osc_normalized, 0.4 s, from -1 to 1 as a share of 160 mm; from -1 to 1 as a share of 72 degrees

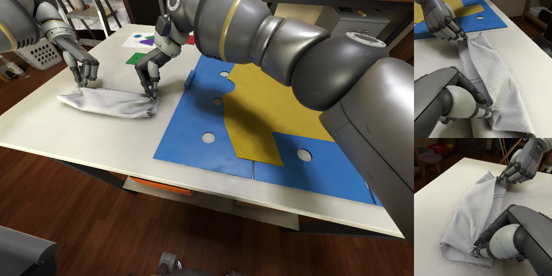R 658 230 831, -55 -7 -83, 4 99 -12, 0, tips 10 33 106, 14 44 106, 5 37 56, -8 35 50, -18 34 45. L 651 440 832, -59 10 -80, -9 98 19, 0, tips 10 -34 106, 14 -44 106, 5 -37 54, -8 -36 48, -18 -35 44. Head 12 57. Camera 390 15 1084, 53 12 -84, 21 -98 0

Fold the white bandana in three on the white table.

[0.000, -0.002, -0.006, -0.002, 0.008, 0.002, 0.54, -0.005, -0.158, 0.009, -0.017, 0.160, 0.018, 0.000, -0.005, 0.039, 0.001, 0.002, 0.016, -0.003, -0.001, 0.021, 0.007, 0.001, -0.006, -0.001, 0.005, 0.000, 0.54, -0.006, 0.207, 0.021, -0.022, -0.196, 0.028, 0.000, 0.002, 0.040, 0.001, 0.010, 0.024, 0.002, 0.014, 0.024, 0.000, 0.000]
